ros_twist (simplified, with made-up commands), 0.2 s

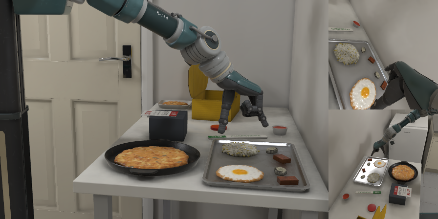R 551 -353 124, 8 -10 -99, 96 27 5, 72, tips 15 -12 123, 16 106 124, 6 43 74, -10 40 66, -21 39 60. Base. Camera 287 -1330 369, 7 98 -20, 100 -7 0

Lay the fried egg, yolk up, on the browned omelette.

twist: {linear: {x: -0.023, y: 0.030, z: -0.014}, angular: {x: 0.29, y: 0.21, z: -0.26}}
gripper: {position: 0.072}
thumb: {thumb_x: 0.000, thumb_y: 0.000, thumb_z: 0.000}
index: {index_x: 0.000, index_y: 0.000, index_z: 0.000}
middle: {middle_x: 0.000, middle_y: 0.000, middle_z: 0.000}
ring: {ring_x: 0.000, ring_y: 0.000, ring_z: 0.000}
little: {little_x: 0.000, little_y: 0.000, little_z: 0.000}
cmd_vel: {linear: {x: 0.000, y: 0.000}, angular: {z: 0.00}}
